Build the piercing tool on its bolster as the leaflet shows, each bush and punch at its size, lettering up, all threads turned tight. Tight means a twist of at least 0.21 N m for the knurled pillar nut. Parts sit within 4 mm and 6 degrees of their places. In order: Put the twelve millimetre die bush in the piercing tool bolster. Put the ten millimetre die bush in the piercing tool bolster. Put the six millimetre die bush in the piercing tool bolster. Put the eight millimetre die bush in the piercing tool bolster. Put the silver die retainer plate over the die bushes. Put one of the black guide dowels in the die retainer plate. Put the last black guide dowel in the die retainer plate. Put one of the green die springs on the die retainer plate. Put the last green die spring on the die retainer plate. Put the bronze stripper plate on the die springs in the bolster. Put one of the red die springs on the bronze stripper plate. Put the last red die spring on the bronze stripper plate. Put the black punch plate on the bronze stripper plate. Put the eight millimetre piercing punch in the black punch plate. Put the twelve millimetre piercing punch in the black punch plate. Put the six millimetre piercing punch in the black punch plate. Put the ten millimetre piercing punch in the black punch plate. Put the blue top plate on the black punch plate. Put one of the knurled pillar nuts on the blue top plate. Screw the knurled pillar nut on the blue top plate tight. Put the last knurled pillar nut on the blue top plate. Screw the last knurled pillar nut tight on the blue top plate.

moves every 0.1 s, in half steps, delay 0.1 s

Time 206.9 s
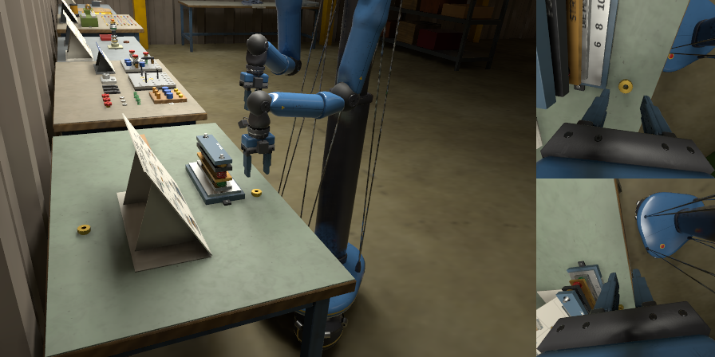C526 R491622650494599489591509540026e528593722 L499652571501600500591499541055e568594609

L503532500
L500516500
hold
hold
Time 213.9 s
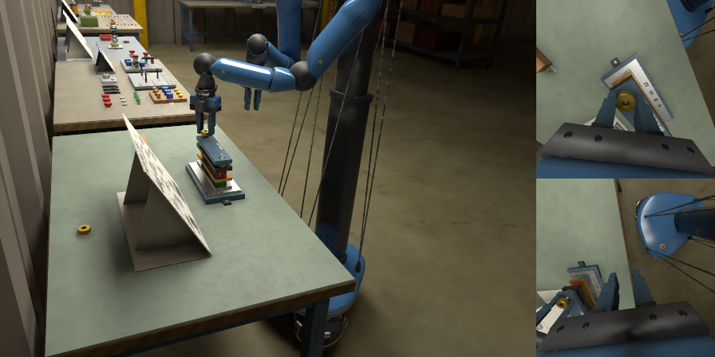C526 R491622650494599489591509540026e528593722 L454633609500600500588500453032e533580614

L499504499500610500500
L499504499499610501500
L499504499500610500500
L499504499500610500500
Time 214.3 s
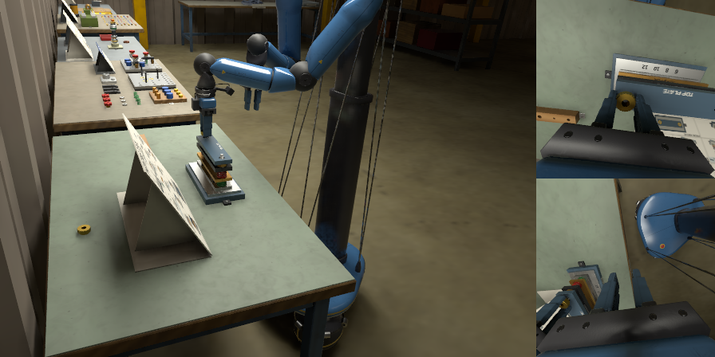C526 R491622650494599489591509540026e528593722 L454633609500600500524500403032e533580614

L499504499499610501500
L497504500499610501500
L499504501500610500500
L499504501500610500500
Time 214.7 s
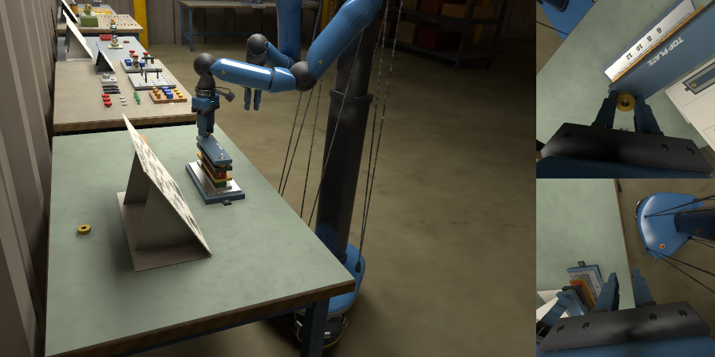C526 R491622650494599489591509540026e528593722 L454633609500600500444500417032e533580614

L499504501499610501500
L499504501499610501500
L499504501500610500500
L500504503500612500500
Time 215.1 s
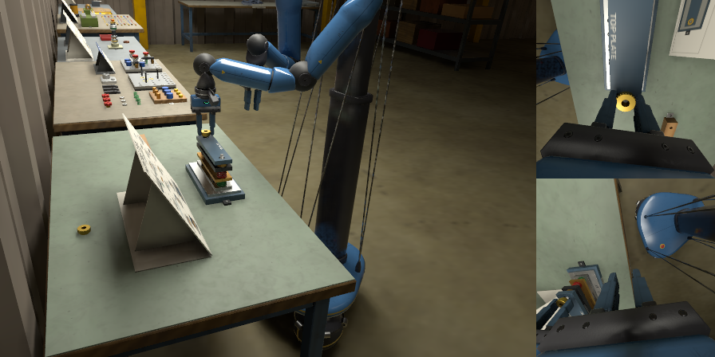C526 R491622650494599489591509540026e528593722 L453633609500600500401500485032e533580614

L501502501500610500500
L501502501500610500500
L501502501500610500500
L501502501500600500500
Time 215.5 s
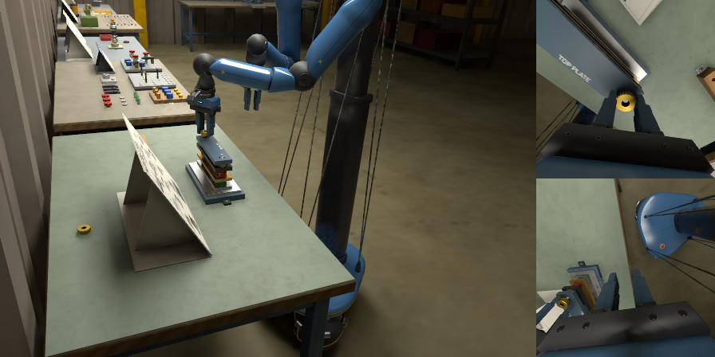C526 R491622650494599489591509540026e528593722 L453633609500600500423500563032e533580614

L501502501500582500500
L501502501500550500500
hold
hold
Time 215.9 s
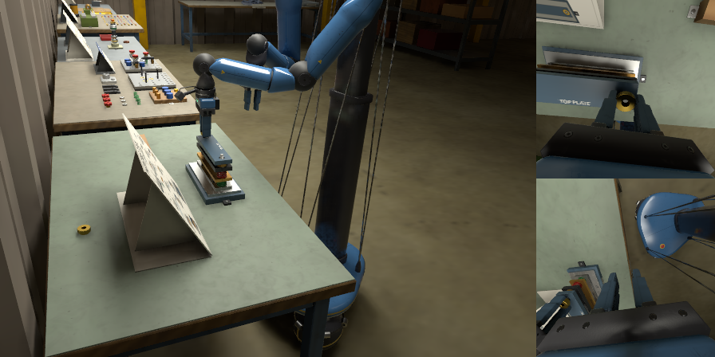C526 R491622650494599489591509540026e528593722 L453633609500600500471500596032e533580614

hold
L503502500500500500510
hold
hold
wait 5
